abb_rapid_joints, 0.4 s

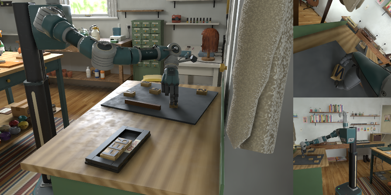R joints 61 35 -61 63 30 -110 118, 618 -350 40, -1 -4 -100, -18 -98 4, 58, tips 15 9 125, 24 83 125, 7 83 125, -10 40 66, -22 39 59. Torso joints 736. Base. Camera 428 -1354 429, 6 93 -35, 100 -7 -1
MoveAbsJ [61.3,34.5,-61.3,63.4,30.0,-109.8,117.8], vmax, fine, tool0;
g_MoveTo 58.3;
Set_thumb [14.7,9.5,124.6];
Set_index [23.7,82.6,125.4];
Set_middle [6.5,82.9,125.1];
Set_ring [-10.0,40.5,65.9];
Set_little [-21.6,38.9,59.1];
Set_torso [736.4];
Set_base [0.0,0.0,0.0];

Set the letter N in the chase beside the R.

MoveAbsJ [61.0,34.3,-62.1,62.6,30.2,-108.6,118.4], vmax, fine, tool0;
g_MoveTo 45.1;
Set_thumb [14.8,14.9,124.6];
Set_index [23.7,74.7,125.4];
Set_middle [6.5,75.0,125.2];
Set_ring [-9.5,40.3,65.5];
Set_little [-21.4,38.9,59.2];
